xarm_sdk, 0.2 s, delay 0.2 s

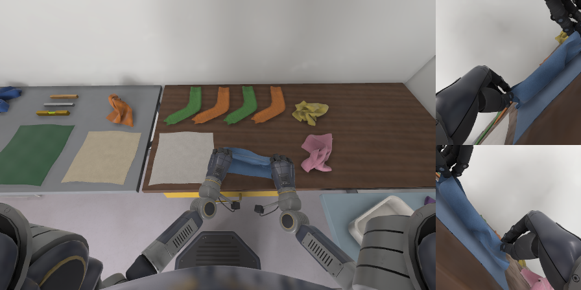R 430 -222 840, 81 -11 -58, 59 22 78, 0, tips 16 39 125, 22 50 126, 6 50 125, -13 47 122, -28 49 109. L 457 -34 840, 80 -12 -58, -51 37 -78, 0, tips 18 -54 121, 17 -63 126, 5 -40 121, -13 -47 122, -28 -50 109. Base. Head 0 57. Camera 101 -1 1470, 54 0 -84, 0 -100 0
right.set_servo_cartesian([430.2, -222.5, 839.7, 126.6, 13.9, 92.2])
right.set_gripper_position(0)
right.move_thumb(16.1, 39.0, 125.3)
right.move_index(21.5, 50.3, 125.6)
right.move_middle(6.2, 50.3, 125.3)
right.move_ring(-12.5, 46.7, 122.1)
right.move_little(-27.6, 49.0, 109.3)
left.set_servo_cartesian([457.1, -34.1, 840.0, -126.8, 13.8, -108.5])
left.set_gripper_position(0)
left.move_thumb(17.7, -53.8, 120.7)
left.move_index(17.3, -62.7, 126.3)
left.move_middle(4.5, -39.9, 120.7)
left.move_ring(-12.5, -47.1, 122.0)
left.move_little(-27.6, -49.6, 109.3)
base.move(0.0, 0.0, 0.0)
head.move(-0.1, 57.4)

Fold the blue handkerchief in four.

right.set_servo_cartesian([434.9, -222.7, 844.6, 128.2, 13.8, 93.1])
right.move_thumb(21.3, 81.8, 100.8)
right.move_index(18.5, 26.6, 113.7)
right.move_middle(4.8, 37.8, 119.3)
right.move_ring(-12.5, 46.6, 122.1)
right.move_little(-27.8, 49.3, 109.3)
left.set_servo_cartesian([459.2, -33.8, 844.5, -128.4, 13.3, -107.9])
left.move_thumb(20.8, -79.7, 102.5)
left.move_index(20.1, -36.0, 115.8)
left.move_middle(4.8, -38.9, 119.4)
left.move_little(-27.1, -50.2, 109.3)
base.move(-0.2, 0.2, 0.0)
